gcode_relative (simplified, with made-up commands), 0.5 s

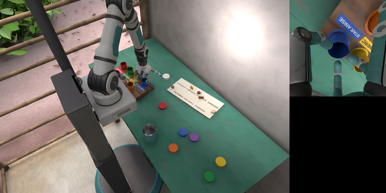R 391 241 94, 0 0 -100, 6 100 0, 41, tips 0 -29 132, 108 -35 134, 16 23 133, -17 23 133, -111 -36 131. Base. Camera -66 -694 1123, 28 59 -76, 86 -51 -9

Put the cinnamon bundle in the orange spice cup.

G91 G1 X45.8 Y-76.2 Z6.2 A0.1 B-0.1 C-3.9 S34.8
M100 (thumb) 0.0 3.0 -0.6
M100 (index) -0.9 0.2 1.5
M100 (middle) -0.4 -1.5 -0.5
M100 (ring) 0.3 -1.3 -0.5
M100 (little) 0.1 0.6 0.3
